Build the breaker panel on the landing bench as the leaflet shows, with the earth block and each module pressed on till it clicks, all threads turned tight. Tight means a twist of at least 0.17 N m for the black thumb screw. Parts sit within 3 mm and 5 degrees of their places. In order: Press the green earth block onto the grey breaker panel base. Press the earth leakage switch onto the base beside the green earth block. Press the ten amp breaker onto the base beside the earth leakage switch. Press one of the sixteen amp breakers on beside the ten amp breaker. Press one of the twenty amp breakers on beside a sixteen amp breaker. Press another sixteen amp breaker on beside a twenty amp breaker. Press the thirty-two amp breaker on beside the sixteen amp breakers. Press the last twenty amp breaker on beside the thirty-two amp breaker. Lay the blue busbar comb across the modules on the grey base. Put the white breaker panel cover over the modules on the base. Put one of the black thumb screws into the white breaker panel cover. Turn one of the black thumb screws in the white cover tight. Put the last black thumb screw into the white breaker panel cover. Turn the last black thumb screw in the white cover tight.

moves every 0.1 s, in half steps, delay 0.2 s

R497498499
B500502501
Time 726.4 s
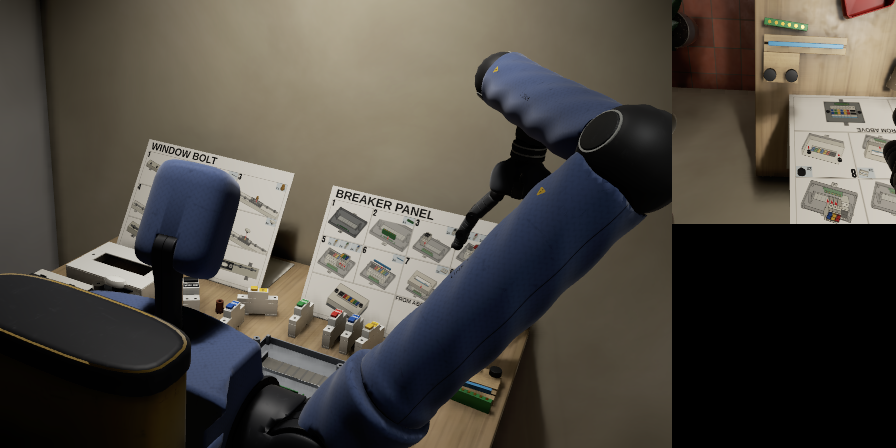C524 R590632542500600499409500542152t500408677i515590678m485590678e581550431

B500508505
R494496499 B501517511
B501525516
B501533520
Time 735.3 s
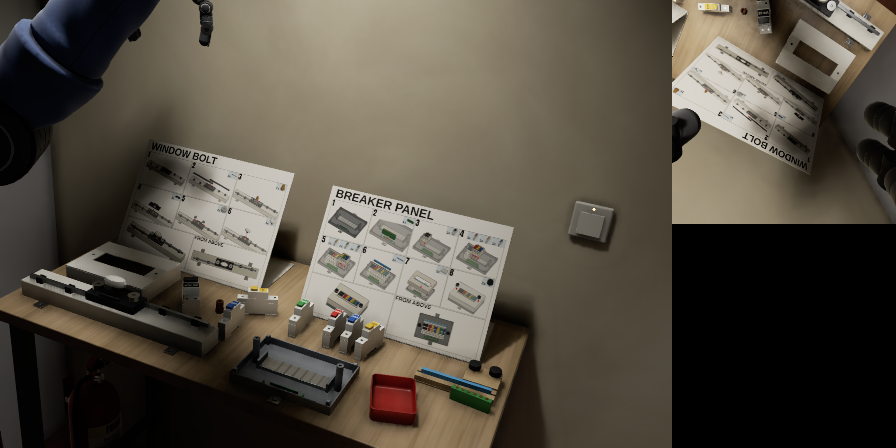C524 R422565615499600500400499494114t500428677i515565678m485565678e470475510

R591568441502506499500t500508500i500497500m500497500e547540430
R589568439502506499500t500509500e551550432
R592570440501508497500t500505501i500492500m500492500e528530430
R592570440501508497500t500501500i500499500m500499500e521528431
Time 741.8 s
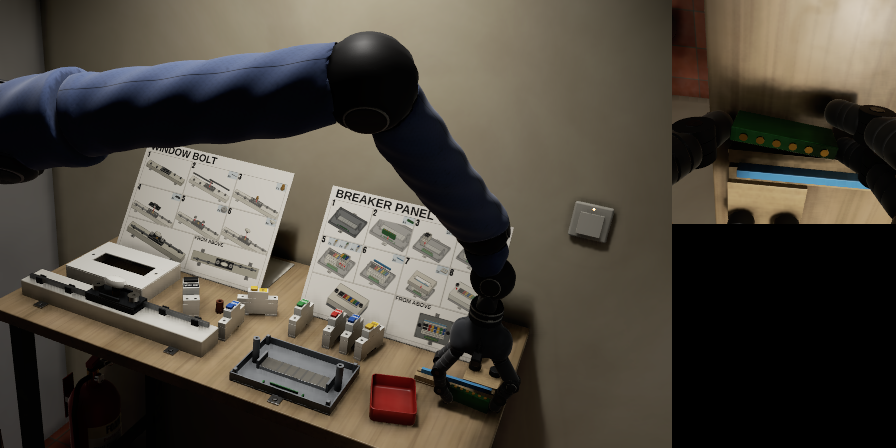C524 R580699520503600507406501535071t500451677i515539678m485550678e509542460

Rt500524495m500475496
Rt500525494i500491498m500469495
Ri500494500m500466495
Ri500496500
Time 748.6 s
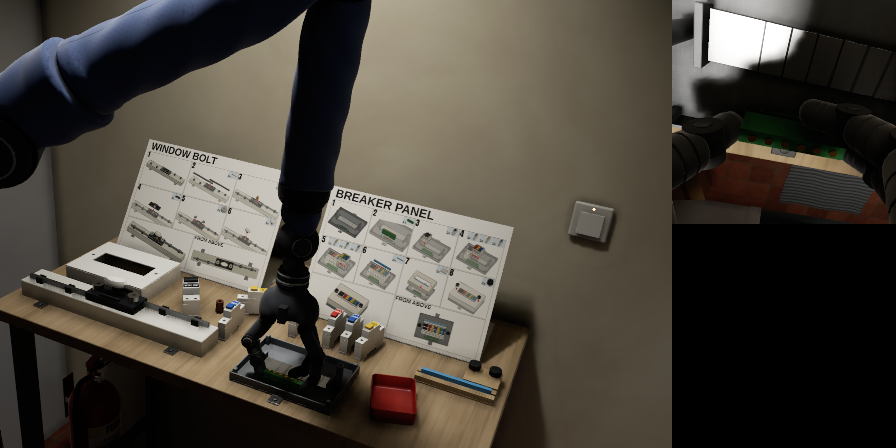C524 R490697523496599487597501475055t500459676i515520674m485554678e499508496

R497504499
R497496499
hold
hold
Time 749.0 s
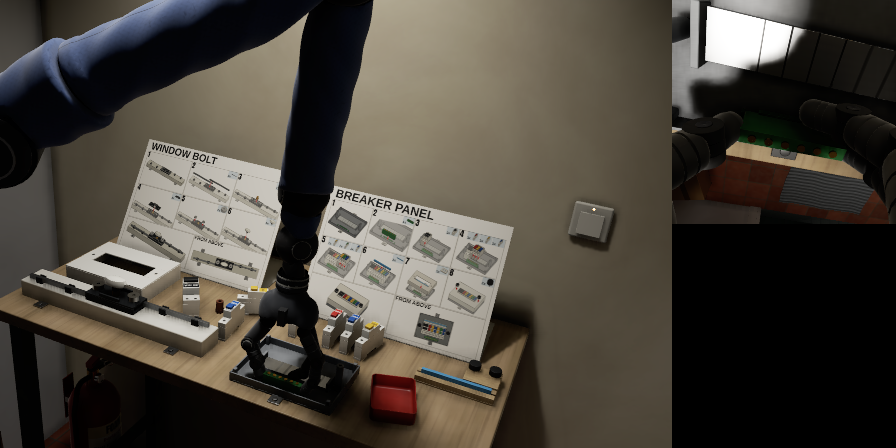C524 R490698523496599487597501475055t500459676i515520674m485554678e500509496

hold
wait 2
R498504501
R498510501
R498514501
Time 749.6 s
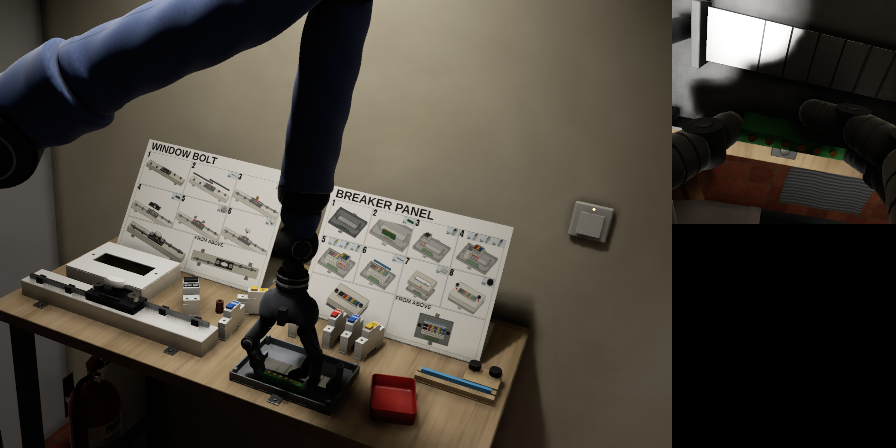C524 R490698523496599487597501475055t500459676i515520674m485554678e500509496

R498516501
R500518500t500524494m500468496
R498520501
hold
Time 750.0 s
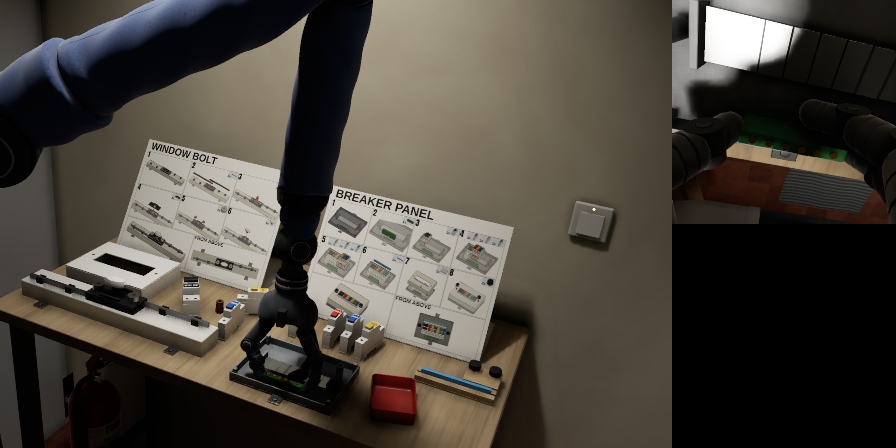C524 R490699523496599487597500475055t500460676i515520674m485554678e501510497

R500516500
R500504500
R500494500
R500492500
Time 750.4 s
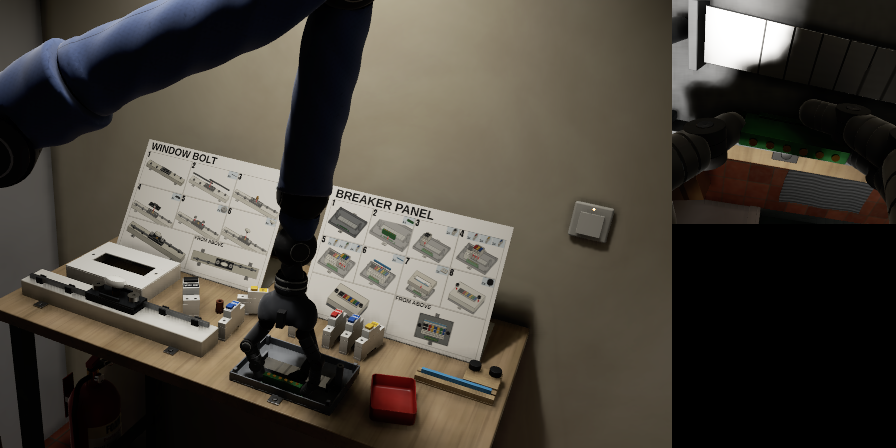C524 R490699523496599486597500475055t500461675i515520674m485555677e501511497

R500488500
hold
hold
R497496499
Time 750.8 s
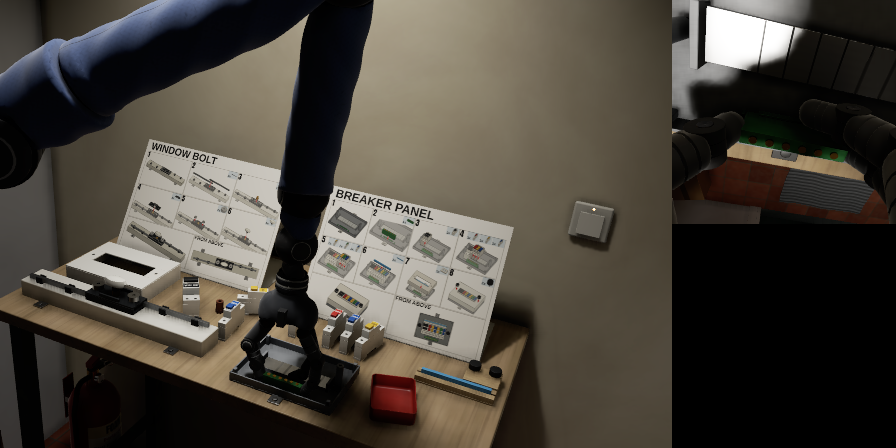C524 R490699523496599487597501475055t500460676i515520674m485555678e500510497

hold
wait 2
R499498498500500500500
hold
hold
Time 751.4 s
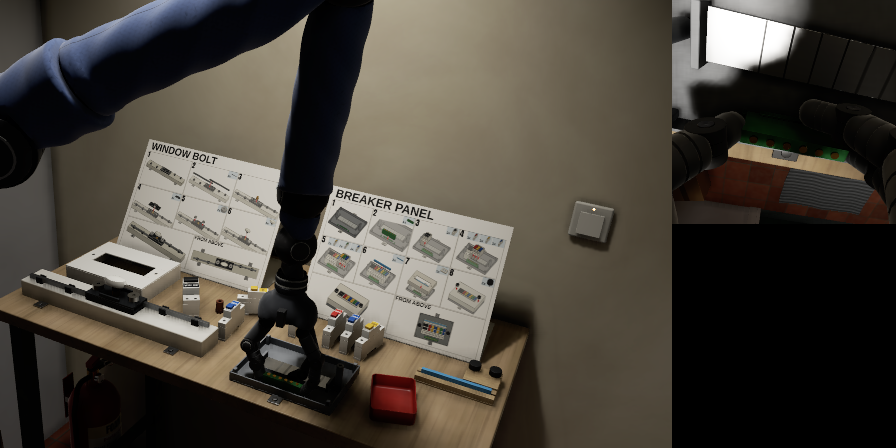C524 R490699523496599487597500475055t500460676i515520674m485555678e500510497

hold
Rt500522494m500469496
R499494498t500511498m500485499
R500492500t500499500m500500501
R500490500t500499500i500502500m500502500
Rt500498500i500503500m500503500
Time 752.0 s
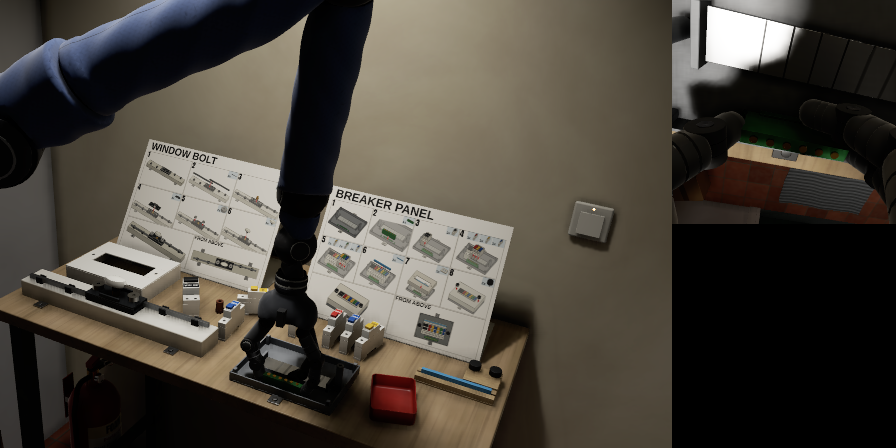C524 R490699523496599487597500475056t500459676i515520674m485556678e500510497

Rt500497500i500505501m500503500
R499498498t500490500i500516502m500508500
Rt500485500i500529503m500511500
Rt500489500i500527502m500507499
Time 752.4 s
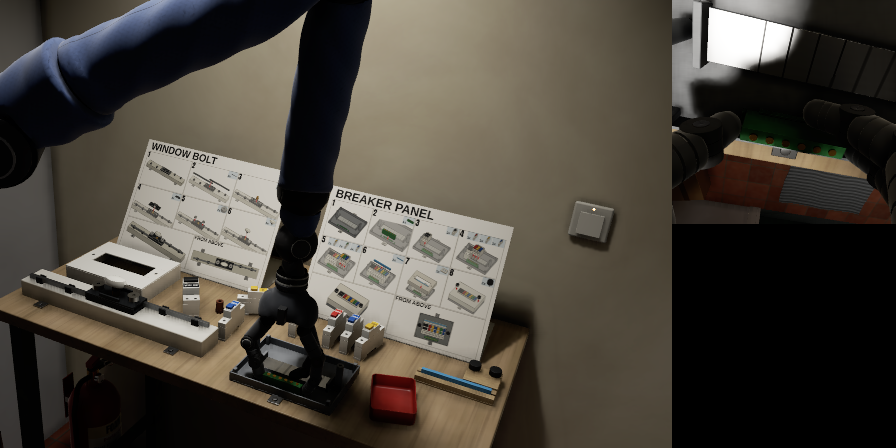C524 R490698523496599487597500475063t500456676i515524675m485559679e500509496

Ri500518501m500501499
Ri500509501m500496500
Rm500494500
Rm500493500
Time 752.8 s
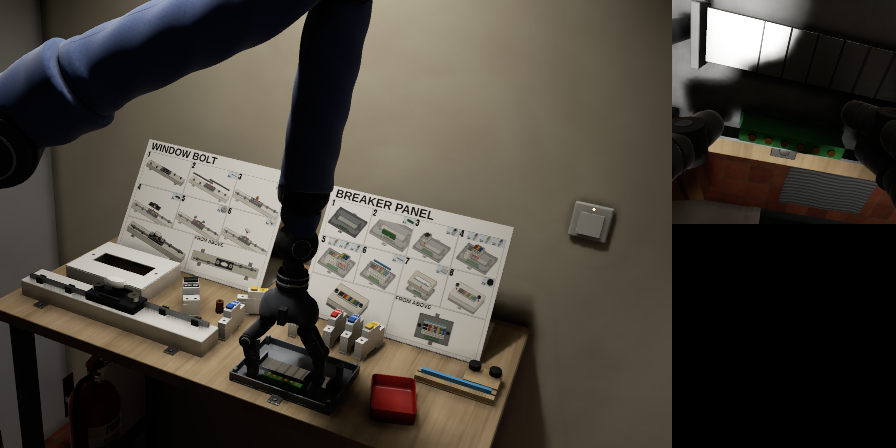C524 R490698523496599487597500475093t500444676i515553678m485566678e500509496

R497494499m500493500
R497488499m500494500
R499480498
R499472498
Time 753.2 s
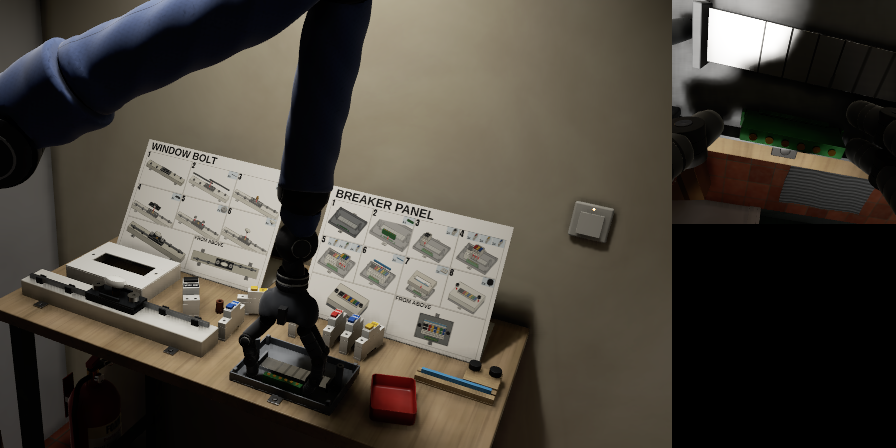C524 R490697523496599487597500475091t500444676i515555678m485558678e499509496

R499474498
R499486498
hold
hold
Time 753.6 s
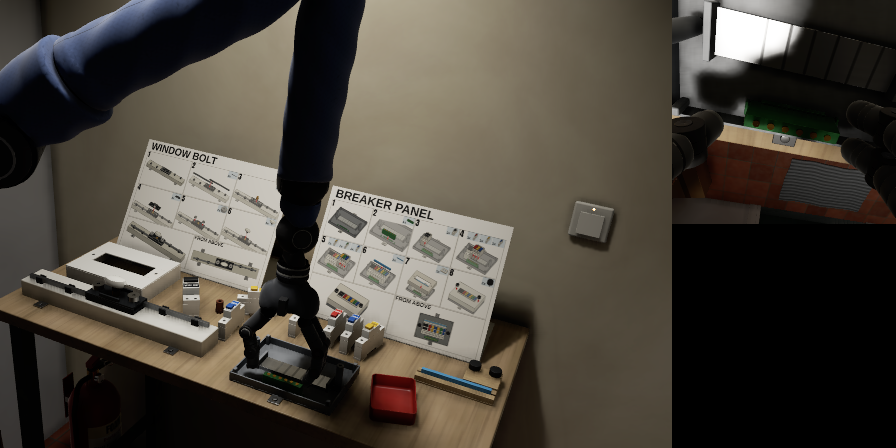C524 R490693523496599487597500475090t500443676i515555678m485556678e497504495

Rt500501500m500499500
R497492499t500509500i500491500m500491500
R497482502500502500500t500512500i500488500m500488500
R493470514501506502500t500512500i500488500m500488500
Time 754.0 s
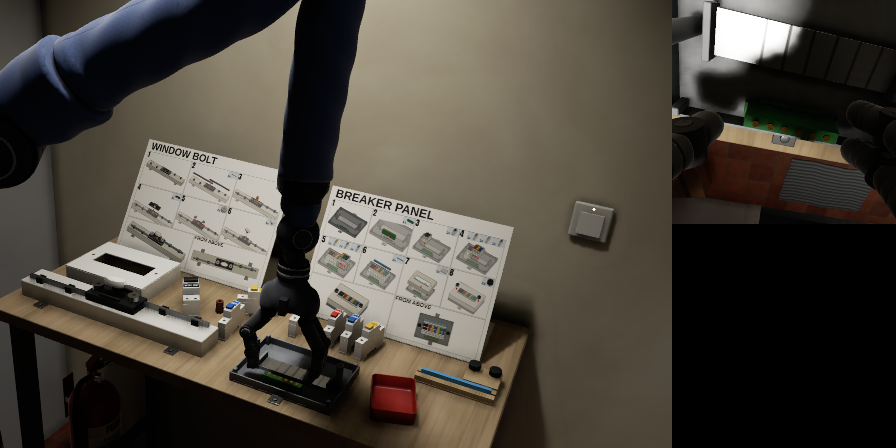C524 R490693523496599487597501475086t500446676i515554678m485554678e496504495

R488458532503512501500t500506500i500495500m500494500
R483450560503524501500t500506499i500495499m500495499
R472450584504534502500t500503500i500497500m500497500
R463462602504540499500t500501500i500498500m500499500
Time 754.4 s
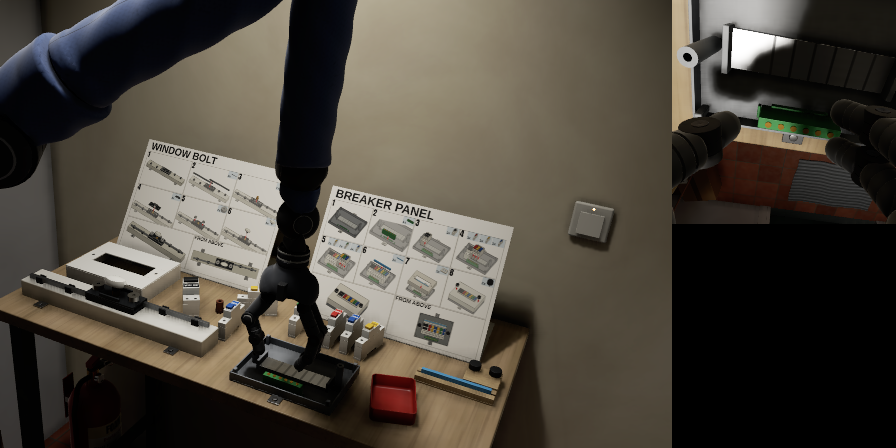C524 R488685531495599489594501465063t500457676i515543678m485543678e493499493

R453476612506544498500t500511498i500491499m500491499
R441486613504544499500t500502500i500497500m500497500
R431488609503546498500t500506499i500494499m500495499
R424490605504546495500t500496502i500502501m500501501
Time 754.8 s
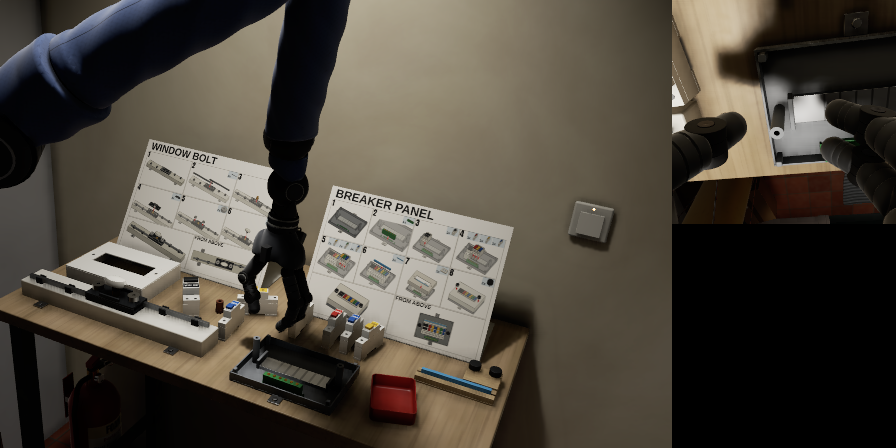C524 R479679554493600494578502438049t500465675i515536678m485537677e496503497

R416494600504546495500t500497501
R410496592505546497500
R407498584505544497500i500501500
R416502569502538496500t500499500
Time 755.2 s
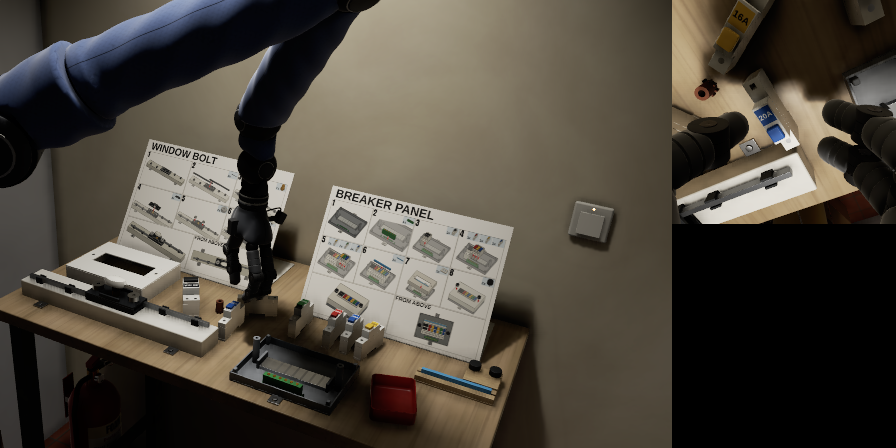C524 R464678574495600497556501417053t500462677i515538678m485538678e501512505

R429504553501532497500
R448504530502522499500
R468502514502512499500
R482500505
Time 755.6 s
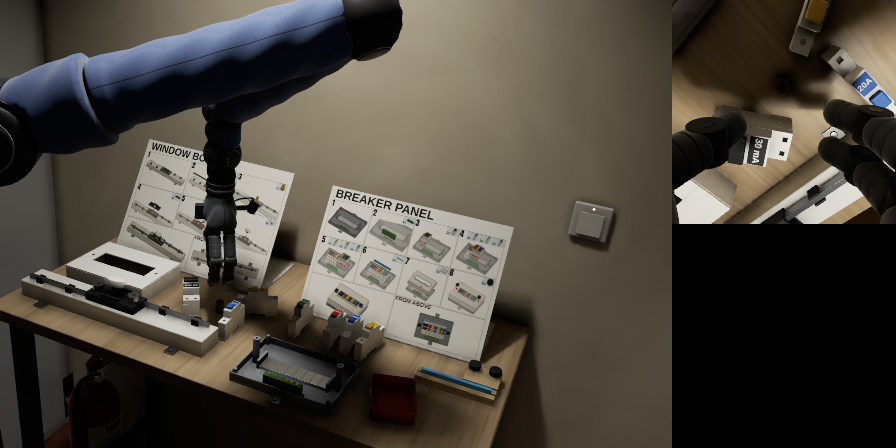C524 R448679588498600500532500405055t500461677i515538678m485538678e508531519

R493498500
hold
hold
R491498501502502499500
R486498505502504499500
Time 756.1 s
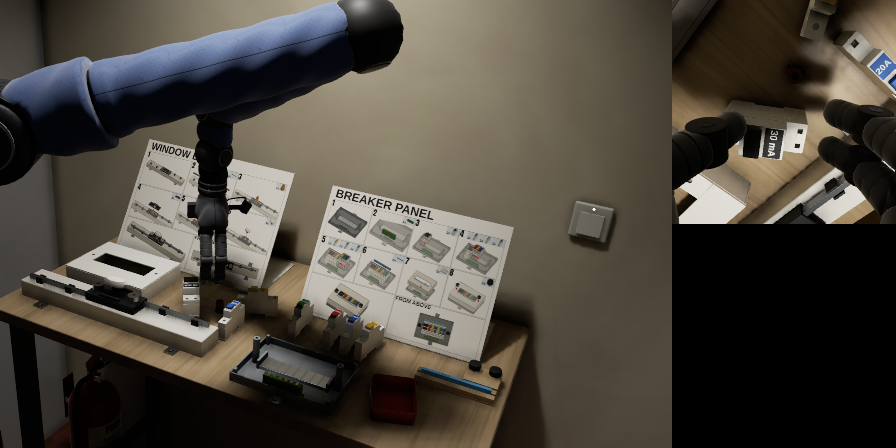C524 R445680590498600500529501404055t500461677i515538678m485538678e510536523

R476504507499506498500
R466510506499508498500
R465520502501508497500
R472526497e516576513
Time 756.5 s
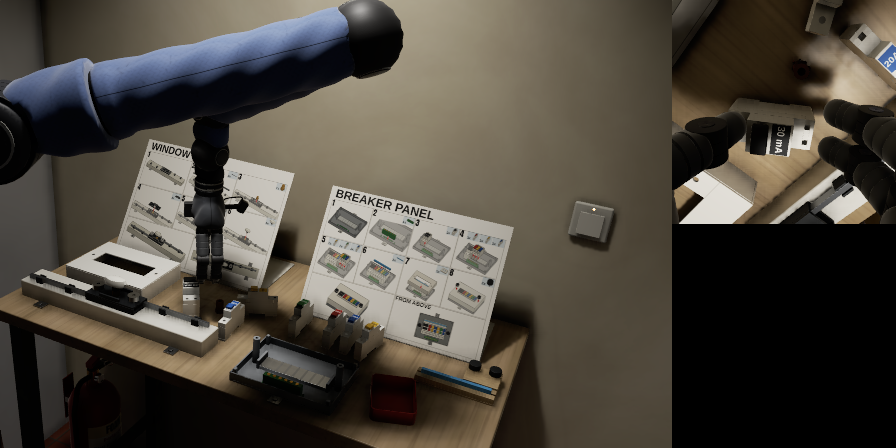C524 R442680591499600500526501404055t500461677i515538678m485538678e510540525

R476530492500504500500e516580506
R482528495500504500500e510556508
R488526496
R492520498
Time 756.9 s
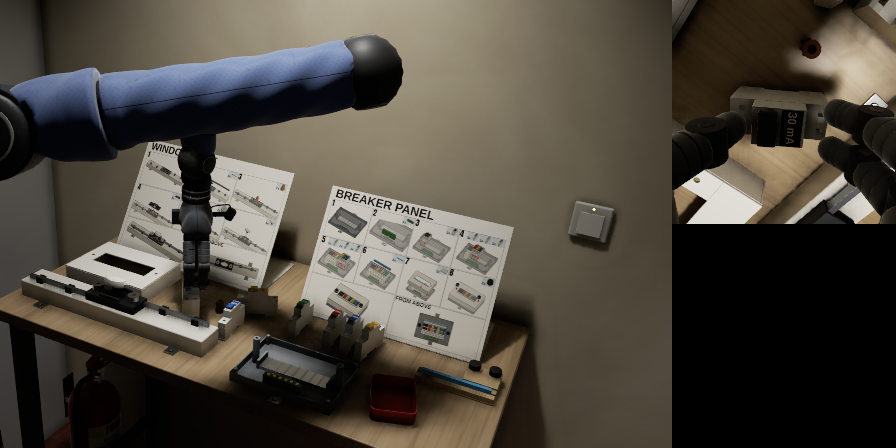C524 R437686591500600500522500402055t500461677i515538678m485538678e513554530

R494510499
hold
R497500499
hold
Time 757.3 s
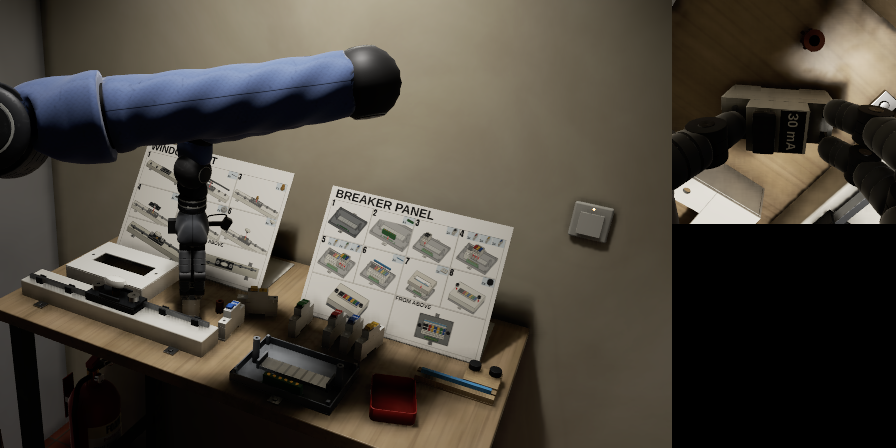C524 R435690591500600500521500402055t500461677i515538678m485538678e513558533

hold
Rt500505500i500495500m500495500
hold
Rt500499500
Rt500499500i500495500m500501500
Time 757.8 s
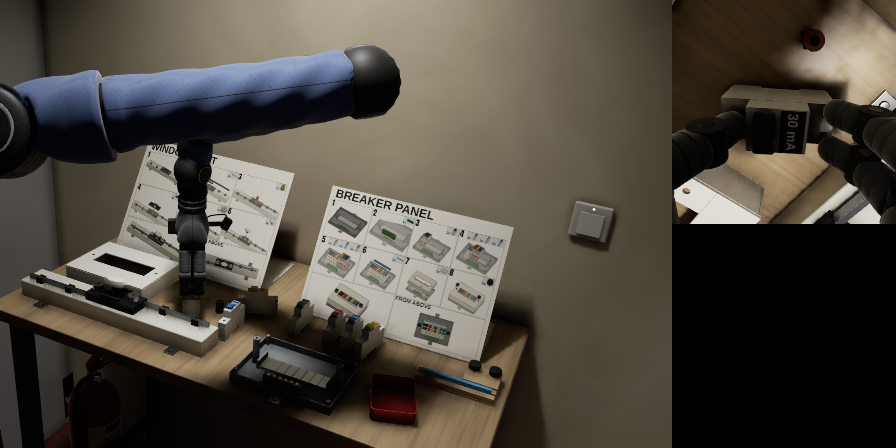C524 R435690591500600500521500402054t500461677i515538678m485537678e513557533

Ri500495500m500501500
Ri500495500
Rt500502500i500499500m500499500
Rt500507499i500496499m500495499
Rt500512497i500492498m500491498
Rt500514496i500490497m500489497
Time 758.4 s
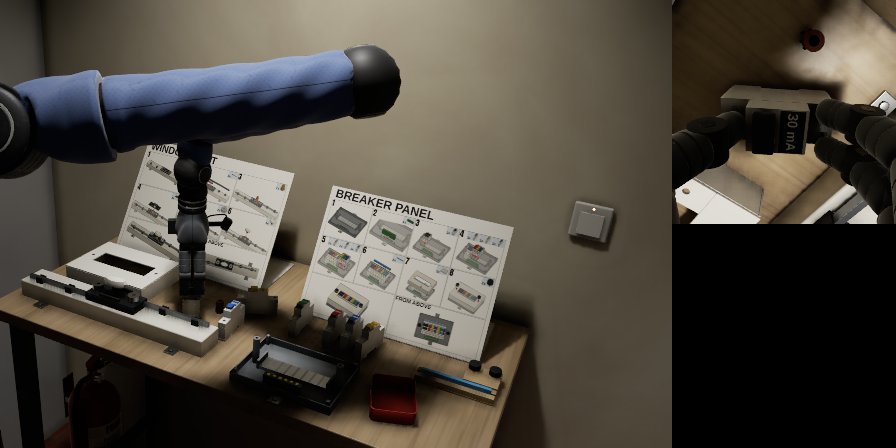C524 R435690591500600500521500402050t500461677i515533678m485535678e513557533

Rm500493498
Rt500512497i500490498m500491498
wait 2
R496490498
R497482499500502500500
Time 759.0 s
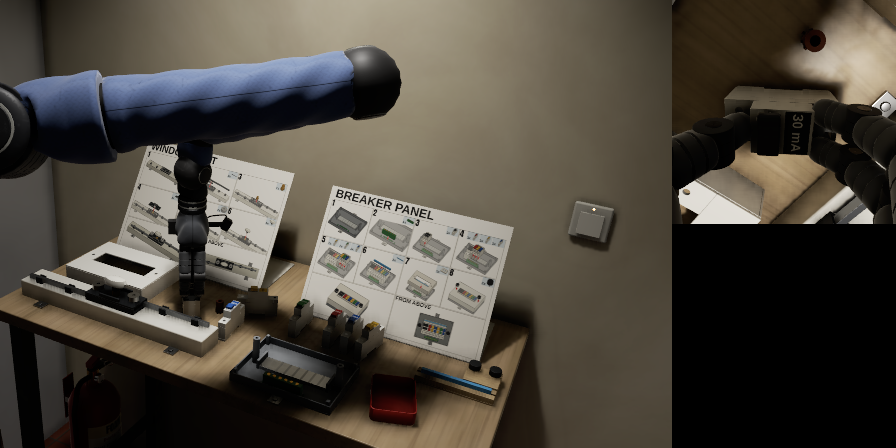C524 R435691591500600500521500402040t500466676i515529677m485529677e513558533

R500468500500506500500e496468491
R507454500500512500500e488426489
R516438502500522500500e478392481
R526432502500530500500e467374476
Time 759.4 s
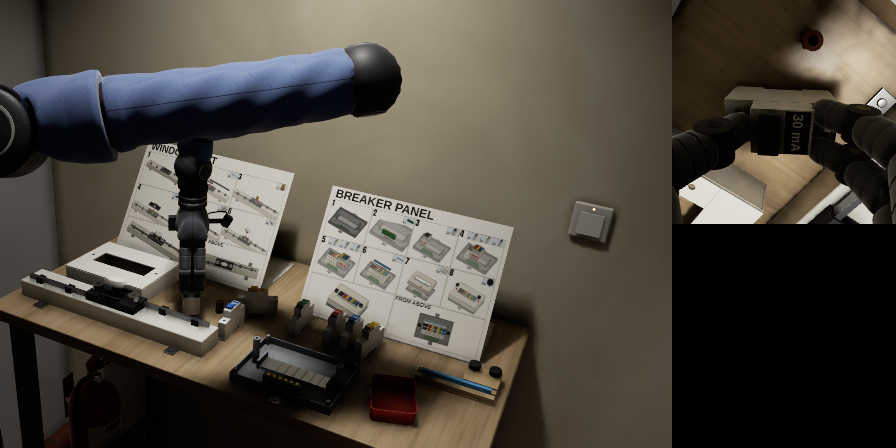C524 R436688591500600500519500402040t500467676i515529677m485529677e512554532

R532432500501536502500e469388461
R538440496501546502500e483422444
R545450489501558502500e491448434
R548460482499566503500e491456434
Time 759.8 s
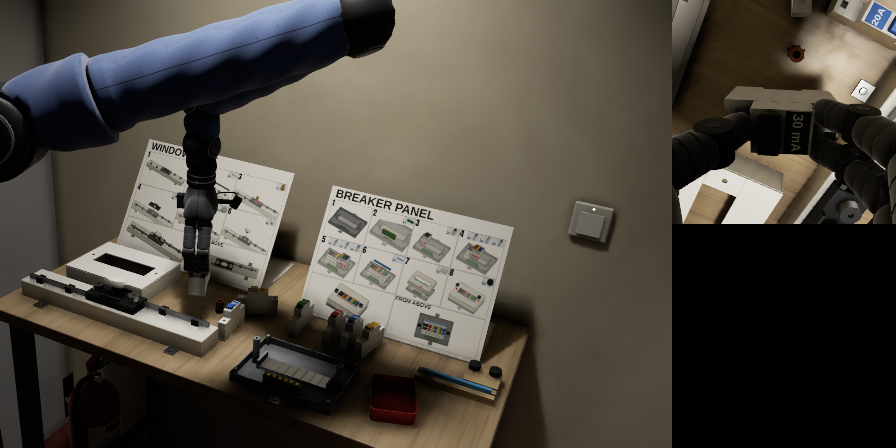C524 R442673591500600501494501400040t500467676i515529677m485529677e505526524

R550472471499576503500e490460435
R551484461500584500500e491464436
R549490455500586500500e489468437
R547492451500586500500e487468439
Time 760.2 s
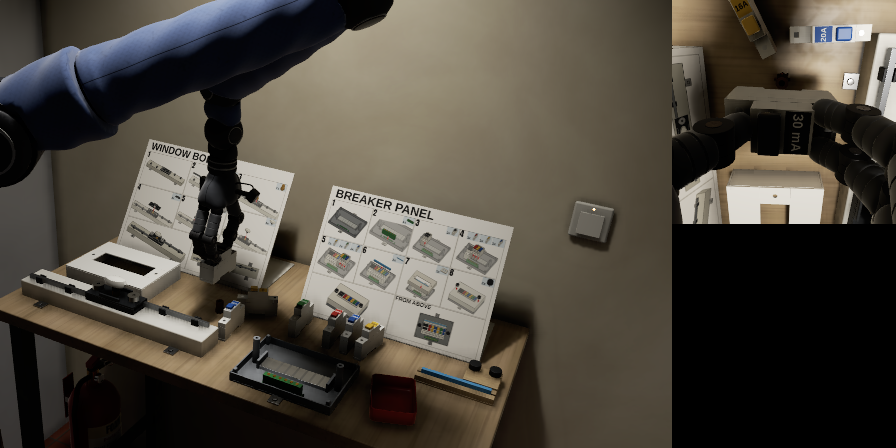C524 R452667588499600501450500413040t500467676i515529677m485529677e504518513

R547492449500588500500e486468440
R547494449501588502500e486474440
R546496447501588502500e485476442
R545496445500588500500e484476448
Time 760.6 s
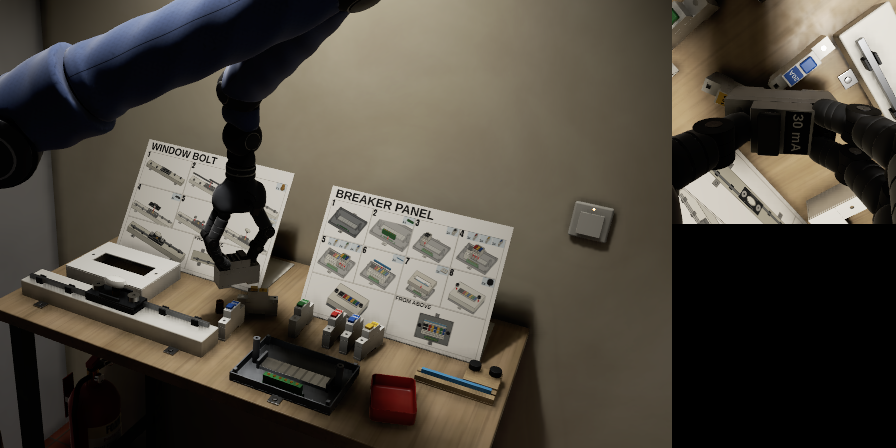C524 R463666578500600502408501462040t500467676i515529677m485529677e501511500

R542498445500586500500e485480452
R542502445500588500500e486484454
R541504446500588500500
R541508446500588500500
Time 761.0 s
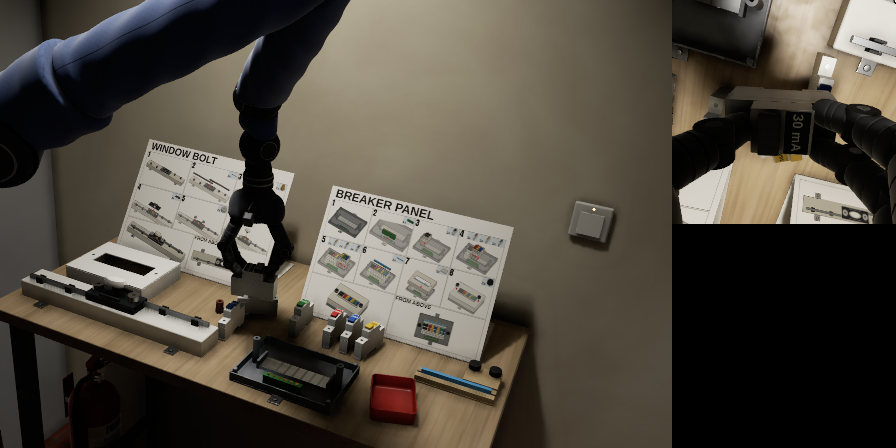C524 R473666566501600502404500526040t500467676i515529677m485529677e497505488

R542510448500588500500
R539510447500588500500
R536512446499588498500
R532514447499588498500
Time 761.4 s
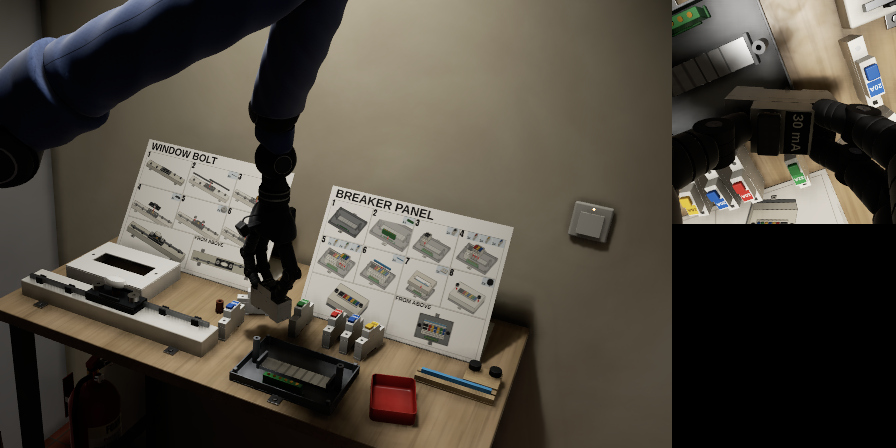C524 R482668555502600502441500581040t500467676i515529677m485529677e494503478

R520520450498588501500
R505528453499582503500
R487540463499568503500
R476546472499550503500
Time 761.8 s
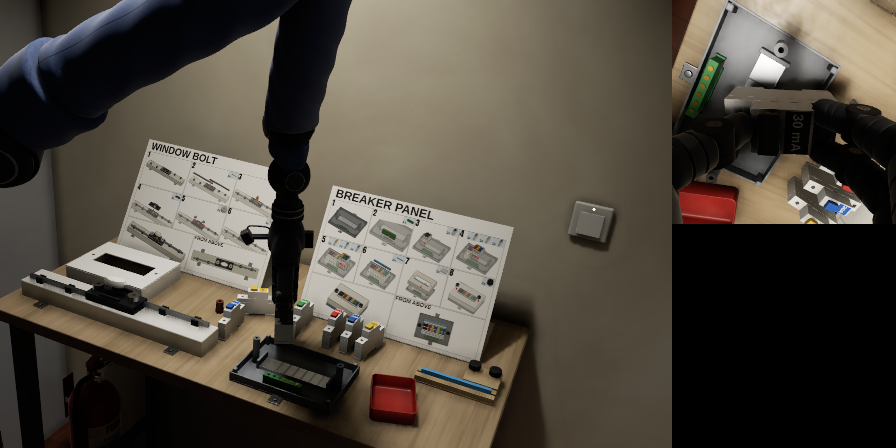C524 R489673543502600499511501599040t500467676i515529677m485529677e494504471

R483542485498528501500
R492528496500510500500
R496516501
R497508499
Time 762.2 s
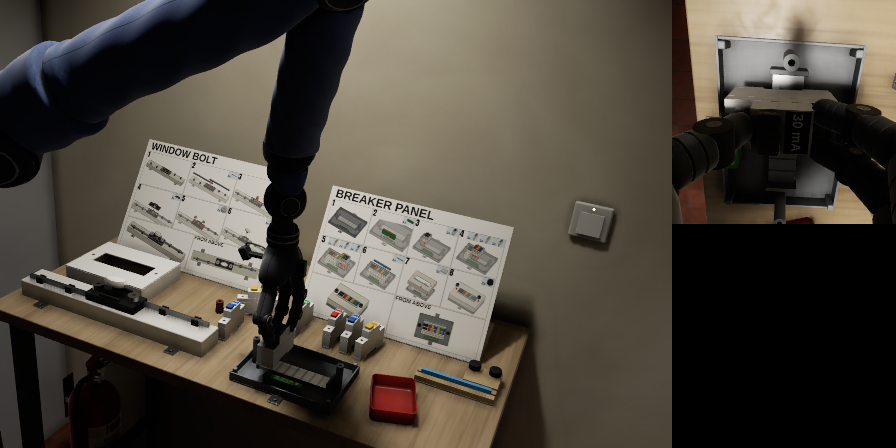C524 R486682538501600498541501591040t500467676i515529677m485529677e497509473

hold
hold
hold
R498498501
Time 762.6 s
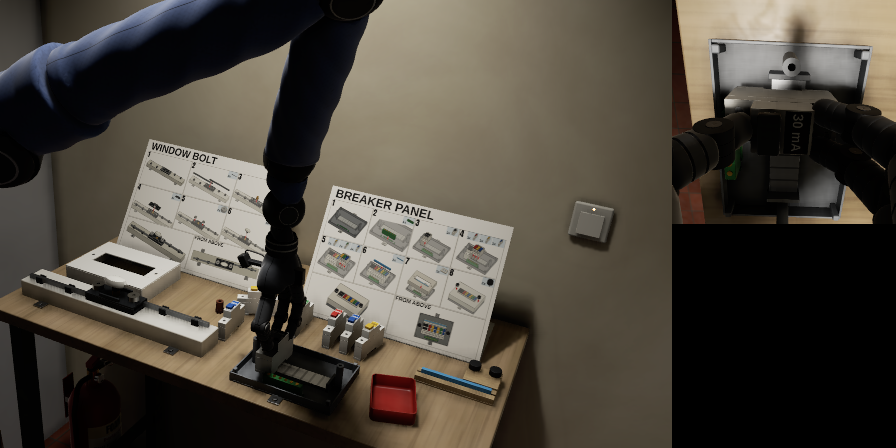C524 R486685538501600499541501591040t500467676i515529677m485529677e499511474

R497500502
R495502503501498502500
R494502506
R494502506
R495500503
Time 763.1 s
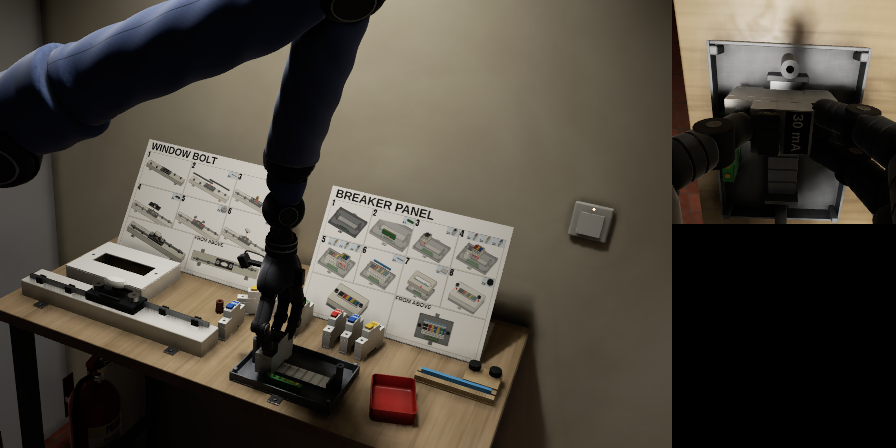C524 R485686538500600499541501591040t500467676i515529677m485529677e500512475

R497502502501500502500
R498502501
R497502499
R497504499
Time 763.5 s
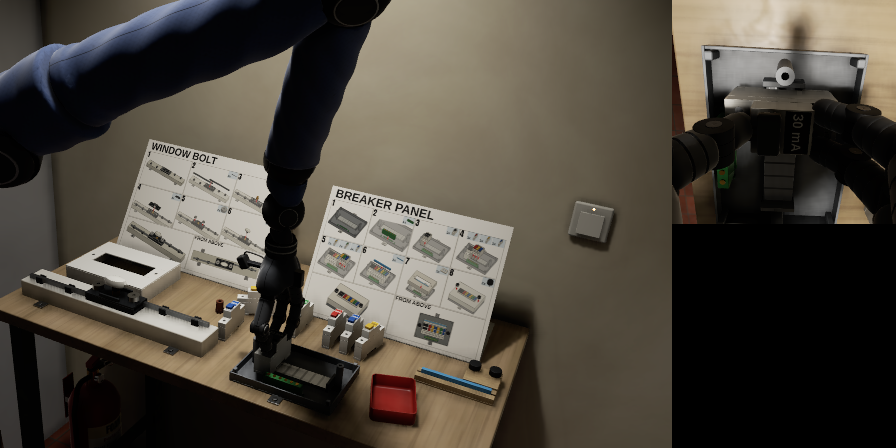C524 R485687539499600499541501591040t500467676i515529677m485529677e500513475

R497504499
R497504499
R497502499
R499496498
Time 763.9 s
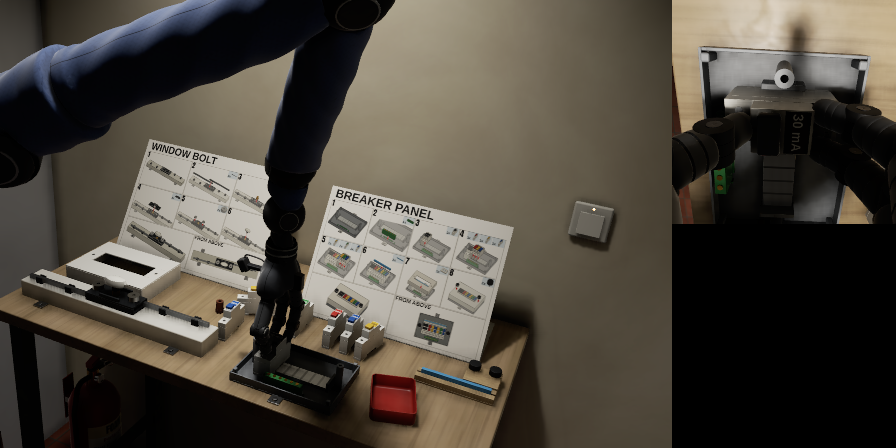C524 R485689540499600500541501591040t500467676i515529677m485529677e501515476

hold
hold
hold
hold
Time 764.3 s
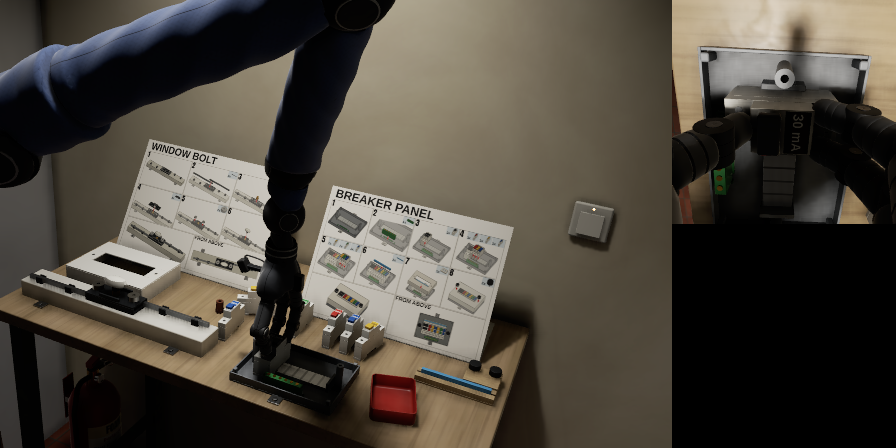C524 R485689540499600500541501591040t500467676i515529677m485529677e501515476

hold
R497502499
R497508499
R497510499
R497514499
R497518499
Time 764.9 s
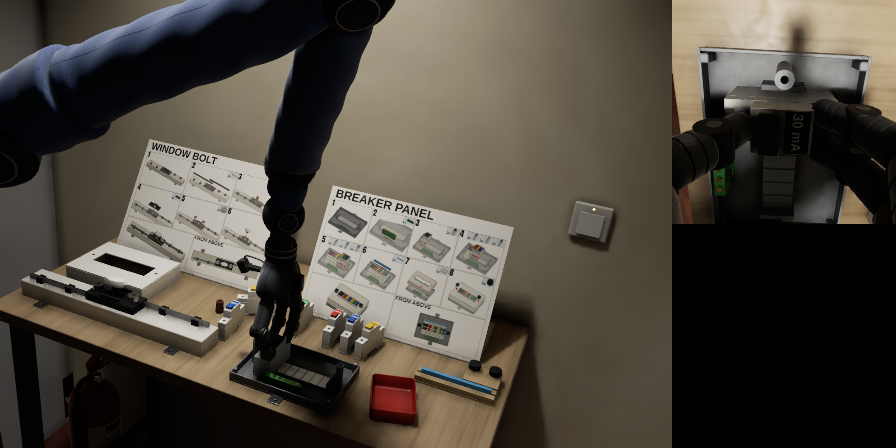C524 R485689540499600500541501591040t500467676i515529677m485529677e501515476

hold
R499518498
R499516498
R499510498
R499502498
R497498499
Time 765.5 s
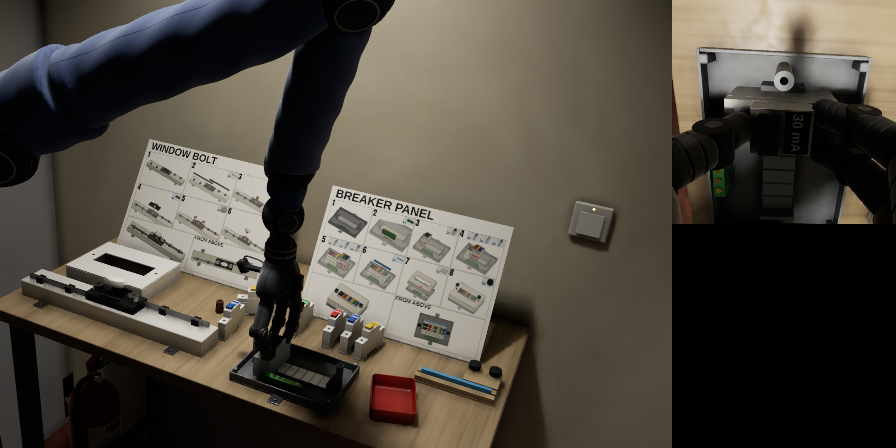C524 R485689540499600499541501591040t500466675i515529677m485529677e502515477

R497494499
hold
hold
Rt500509498i500493499m500494499
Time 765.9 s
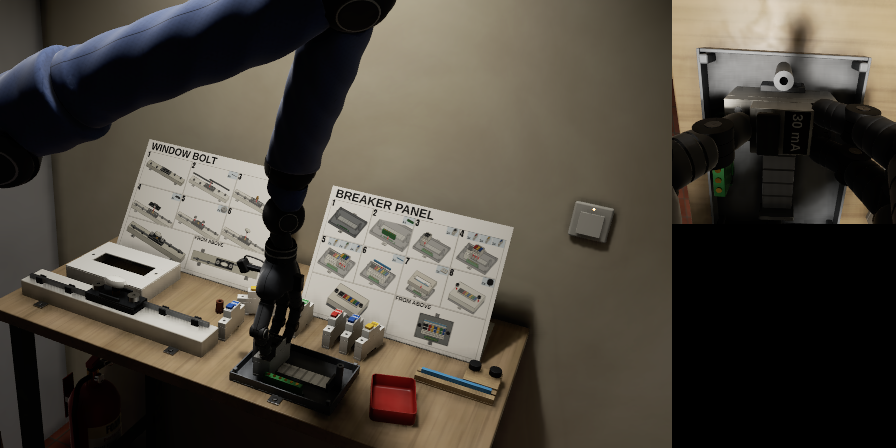C524 R485689540499600500541501591040t500466676i515529677m485529677e501515476

Rt500503500i500498500m500498500
Rt500499500i500501500m500501500
Rt500498500i500502500m500502500
Rt500497500i500503500m500503500
Rt500496500i500504500m500504500
R499498498t500497500i500505500m500504500
Rt500499500i500505500m500504500
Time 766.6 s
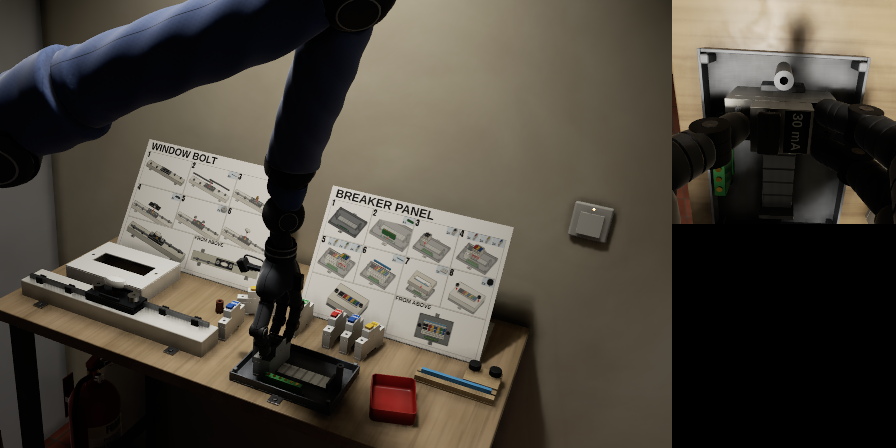C524 R485689540499600500541501591046t500463676i515532678m485532677e501515476

Rm500503500
R497498499m500503500
Rt500499500i500501500
Ri500501500
hold
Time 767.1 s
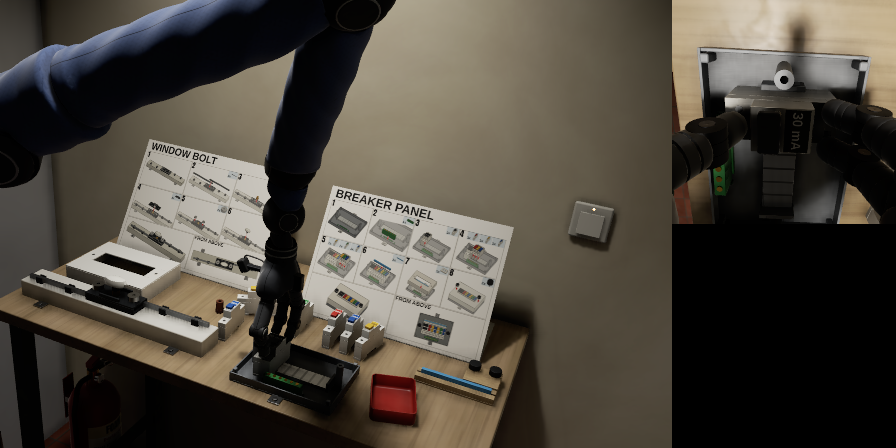C524 R485689540499600500541501591053t500461676i515537678m485537678e501515476

hold
R497492499
R499484498
R501470502502498499500
R506460508
R524458525499494498500
